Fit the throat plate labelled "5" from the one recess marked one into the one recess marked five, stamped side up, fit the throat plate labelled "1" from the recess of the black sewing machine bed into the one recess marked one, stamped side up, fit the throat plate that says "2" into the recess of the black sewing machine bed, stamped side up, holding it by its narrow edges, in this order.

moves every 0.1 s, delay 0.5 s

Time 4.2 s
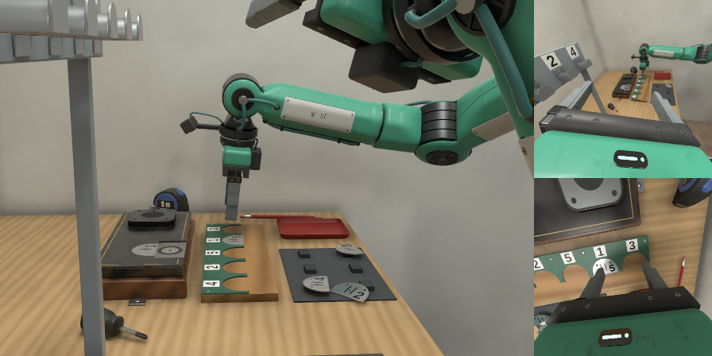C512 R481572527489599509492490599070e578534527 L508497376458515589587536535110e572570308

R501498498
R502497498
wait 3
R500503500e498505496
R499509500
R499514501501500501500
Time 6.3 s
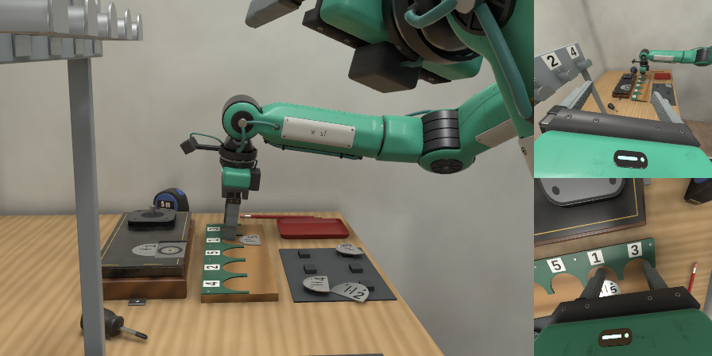C512 R480581527488599510492489599070e580538525 L509497376458515589587536535110e572570308

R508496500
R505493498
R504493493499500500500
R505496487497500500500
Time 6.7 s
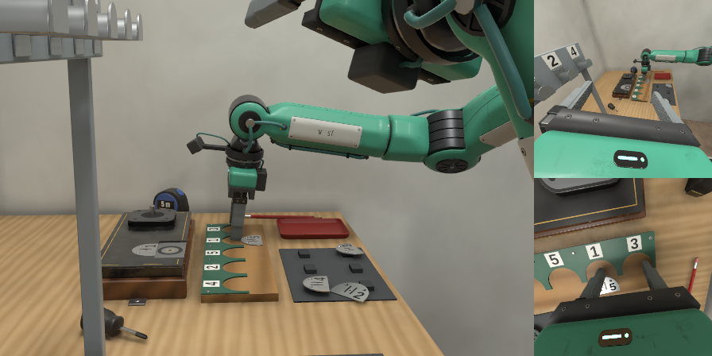C512 R484581527487599510492489599070e584538528 L508497376458515589587536535110e572570308

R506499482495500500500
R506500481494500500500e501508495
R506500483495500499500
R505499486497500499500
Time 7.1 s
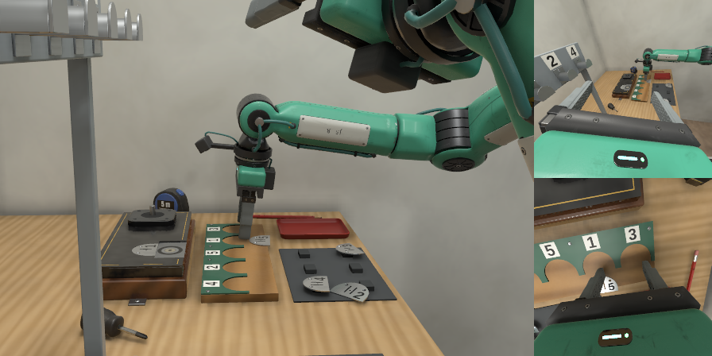C512 R487580527488599510492489599070e586537529 L508497376458515590587536535110e572570308

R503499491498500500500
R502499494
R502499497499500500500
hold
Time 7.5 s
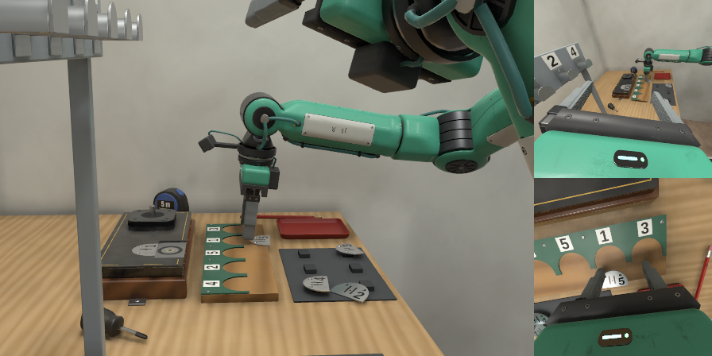C512 R489580520488599503492496600070e587540528 L508497376458515589587536535110e572570308

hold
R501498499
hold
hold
